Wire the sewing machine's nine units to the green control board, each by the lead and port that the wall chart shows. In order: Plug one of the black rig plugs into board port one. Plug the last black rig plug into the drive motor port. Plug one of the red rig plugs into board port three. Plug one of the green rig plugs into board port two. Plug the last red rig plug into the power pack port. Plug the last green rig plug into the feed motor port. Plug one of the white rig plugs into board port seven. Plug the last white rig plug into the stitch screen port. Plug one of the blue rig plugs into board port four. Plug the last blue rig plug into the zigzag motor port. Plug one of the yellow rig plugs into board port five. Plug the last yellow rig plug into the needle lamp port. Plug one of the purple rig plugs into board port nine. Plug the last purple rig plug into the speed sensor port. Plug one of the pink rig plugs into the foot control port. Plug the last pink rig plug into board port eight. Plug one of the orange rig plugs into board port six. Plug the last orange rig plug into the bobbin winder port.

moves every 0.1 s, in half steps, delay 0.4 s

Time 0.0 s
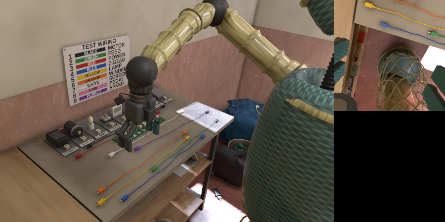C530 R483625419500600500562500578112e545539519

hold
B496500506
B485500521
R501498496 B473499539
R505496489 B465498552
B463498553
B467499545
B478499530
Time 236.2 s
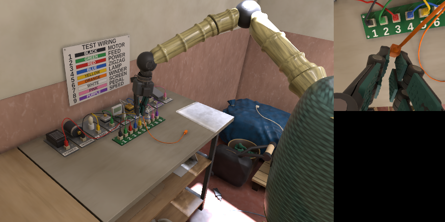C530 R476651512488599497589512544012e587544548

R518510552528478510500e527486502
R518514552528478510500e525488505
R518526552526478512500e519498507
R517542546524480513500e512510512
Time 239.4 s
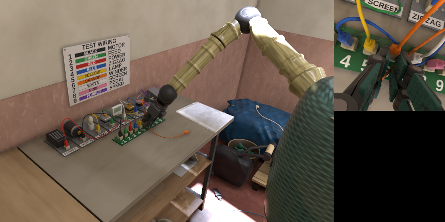C530 R484682540461587531562500578012e589551553

R498522500
R498526500
hold
hold
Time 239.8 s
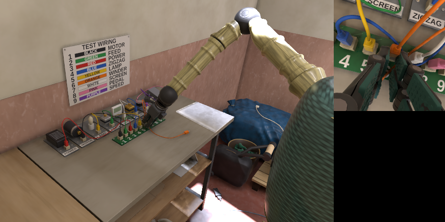C530 R484683540460586533562499578012e589552553

R498508500498500498500
R498498500500500500500
R498496500
hold
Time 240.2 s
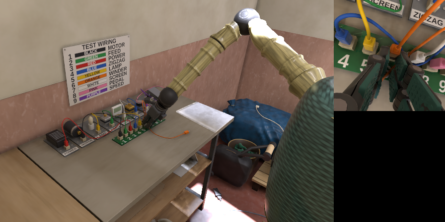C530 R484684539460585533562499578012e588553554

hold
R500498498
hold
R500498498500500500500
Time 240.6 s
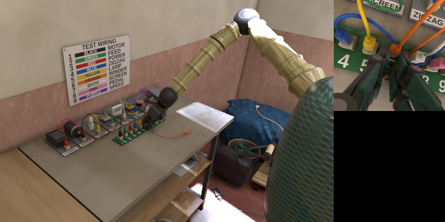C530 R484684539460585533562499578012e589553553

hold
hold
hold
hold
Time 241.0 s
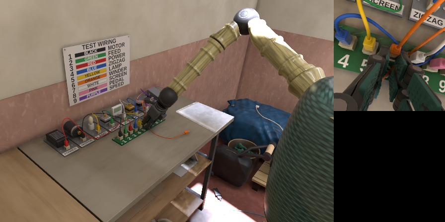C530 R484684539460585533562499578012e589553553

hold
R500500498500500502510
R500500498500500502509
hold
R502500500
R502494500
R507476495
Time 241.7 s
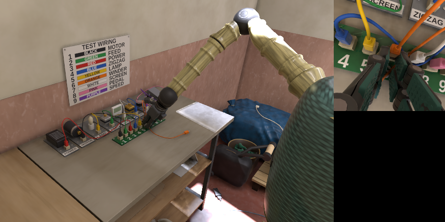C530 R484684539460586533562499578012e589553553

R514454488500498498500
R523432480501494490500
R527424476501490482503e522430473
R521432479500484474500e514436470
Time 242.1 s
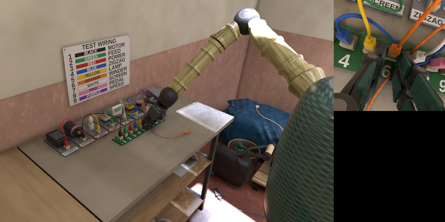C530 R484684539459585533562500578021e589553554

R516450486500482470500e502452469
R514460488499480468500e496466474
R515462490499480466500e495478482
R517460490501480465500e492484487
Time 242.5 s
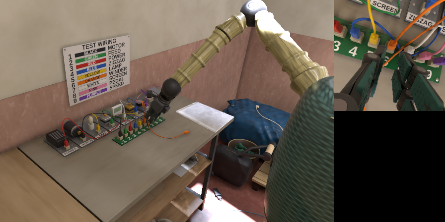C530 R489671536464588532559495581023e594541550

R519464489501480465504
R521468491499480466500
R523472493499480468500
R527474494501480467500
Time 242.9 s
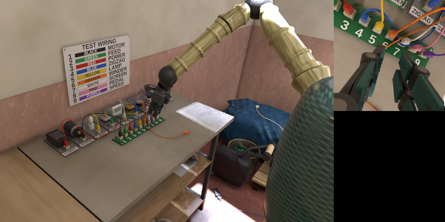C530 R493661533480594527544483588024e595533545

R532476495501480465500e486496490
R534480497501480465500e487500492
R538486499501480467500
R540492500499480468500
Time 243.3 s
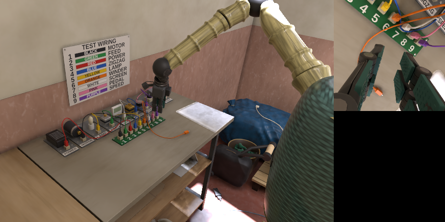C530 R498654531500596526525475593028e593531543

R542494500499482468500
R540500500501482465500
R539504503501480465505e474506490
R537510503501480467500e475510492
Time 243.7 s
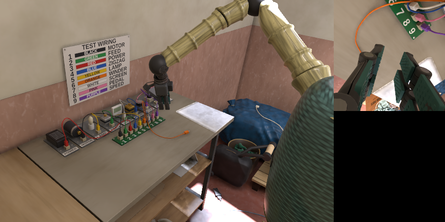C530 R504650531517594528506470595028e591530541

R536514501501480467510e470510488
R536516501501480467500e466512487
R535518501501480467504e464512487
R535522501501480467500e462516485
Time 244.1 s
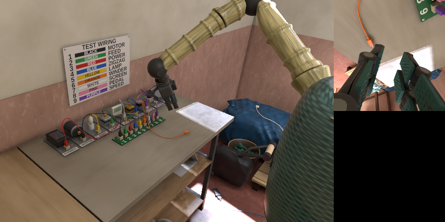C530 R514650531537587533483472594028e587530538

R535526501501480467503e460520486
R533528501499480468500
R533530501499480468505
R533534501501482467500
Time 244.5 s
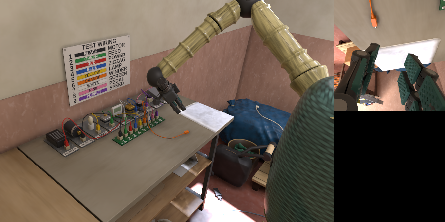C530 R522653532551576540462478590042e581532536

R530540500502482469504
R524552501501486476500e456544492
R516556500500490484500e461548497
R508546501501494492500e474536500
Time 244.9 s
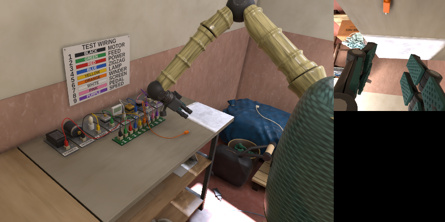C530 R529659533561563549445489583051e572537533

R502528500
R500512498
hold
hold
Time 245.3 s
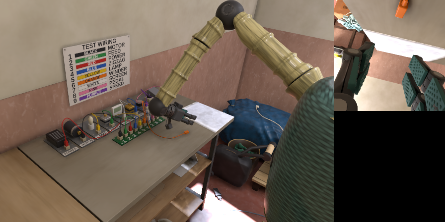C530 R534670533566550556436499576055e562545530

R500500500500500500469
R500508498500502500500
R500518498498506500500
R500530498498508502500
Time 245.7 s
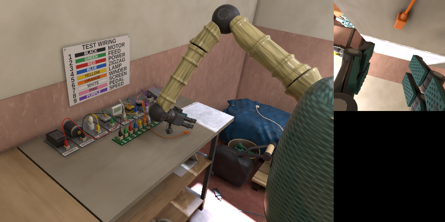C530 R535674533566549557435500576055e560548530

R502536498500508502500e489530508
R502536498e489530506
R500532498e488526504
R500520498
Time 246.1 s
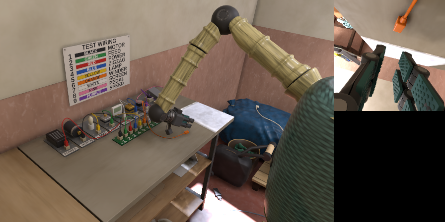C530 R535676533567550555436500577024e559550530

R500512498
hold
hold
R500498500500500500476
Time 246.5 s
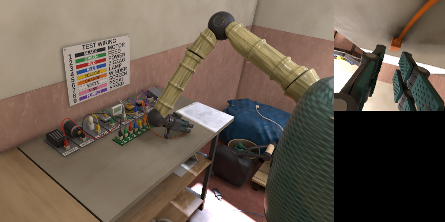C530 R535683533568550553439499579024e557556531

hold
hold
hold
hold
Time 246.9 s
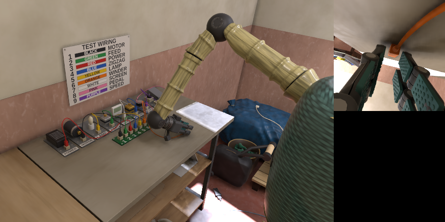C530 R535685532568550553439499579024e556557531

hold
R500478500500502502500
R498454502499504504500
R493438507500510516500e549450517
R486434514502516526500e564444525
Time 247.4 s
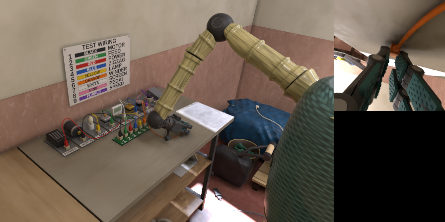C530 R535685532568550553439499579012e556557531

R483436521500520530500e571446528
R480440519501520532500e570450526
R482444517501520532500e572456524
R482444519501520532500e572458522
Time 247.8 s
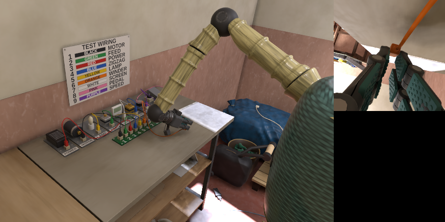C530 R534677533567554551442496581012e562550533

R482444519501520532500e572462520
R482442519500518530500e572466520
R482444519500518530500
R479446521501520532500
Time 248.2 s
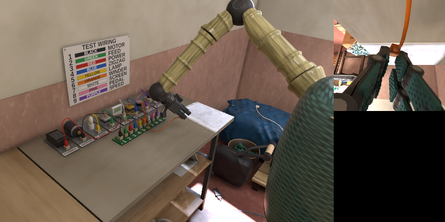C530 R530664537559569541457484589012e577539538

R479448521501520532500
R477450523501520532500e565484517
R475450526501520532500e563490517
R476454528501520532500e559492516
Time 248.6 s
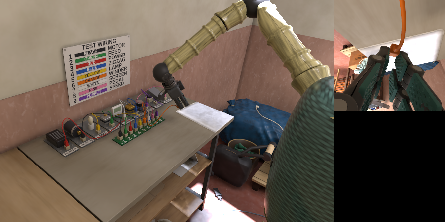C530 R526652541547582534475476594012e592531543

R474456528503520532500e557494514
R472456528503520532500
R472458530501518532500
R468460533501518532500
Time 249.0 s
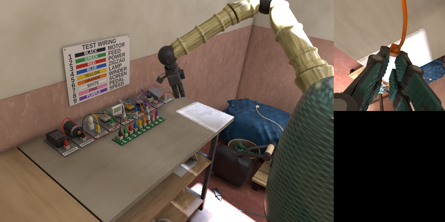C530 R522642546532590528493472596012e606528546

R467464537501520532500
R465466537501520532500e536508513
R465468539501520532500e534512515
R463468542503520532500e530510512
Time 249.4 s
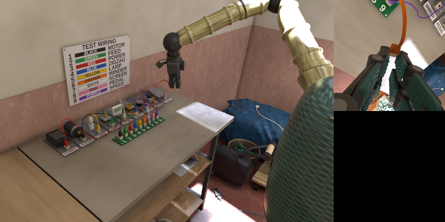C530 R515631553511596525517473595012e618526549

R462474546501518532500
R462482548501518534500
R465494555501520534500
R469506563503520532500e515524518
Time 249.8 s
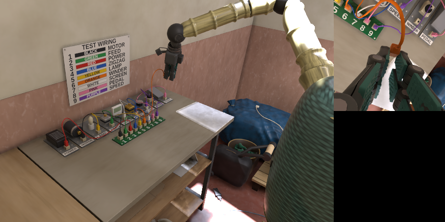C530 R508624561492597525536480591012e625528552

R474532572502516528500
R483556577501512522500
R496576573502508514500
R507584564e493546525
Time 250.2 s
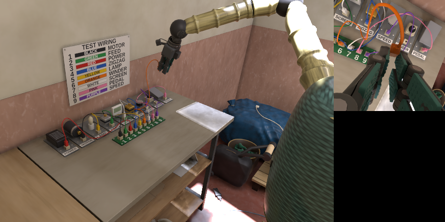C530 R500620572473592527553491584012e630531554

R510590555e492550525
R511596551500500500500e485548522
R510600543e480544519
R506600531e478544517
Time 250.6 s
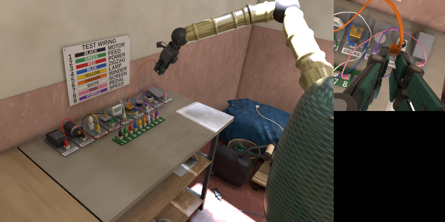C530 R496630588461587531562500579012e630538559

R505590518e475536512
R503580506e475530508
R502556498
R501532496
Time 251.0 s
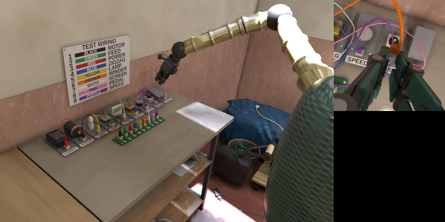C530 R497648599461587531562500578012e627549564

R501512496
hold
hold
hold
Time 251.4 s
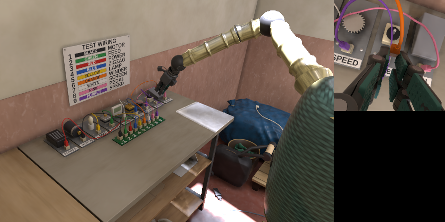C530 R498666603461587531562500578012e622555566

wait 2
R498496498
hold
R500498498
hold
R502500498
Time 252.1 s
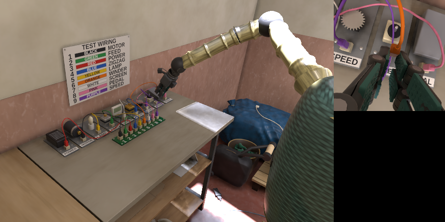C530 R498669602461587531562500578012e621556566

R505504491
R510510484
R515518478502500502500
R518524473
R513532478
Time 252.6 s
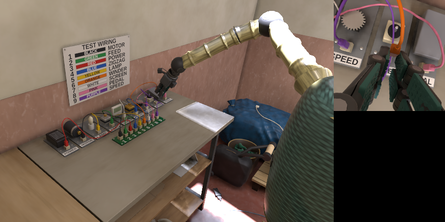C530 R498669602461587531562500578012e621556566

R508540487e493520507
R503546495
R501542504
R503528518
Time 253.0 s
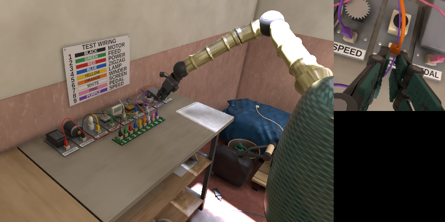C530 R501674598460586532562500578012e622555566

R505510534
R508502541
R506498544
R505488536
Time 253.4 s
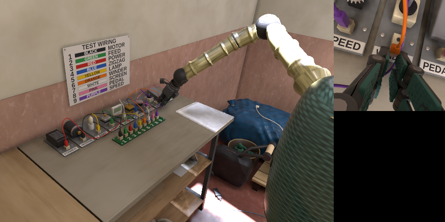C530 R502683598460586532562499578012e619559567

R501478524e514500502
R492476499e504496499
R481482478e487490494
R473492469e477490491
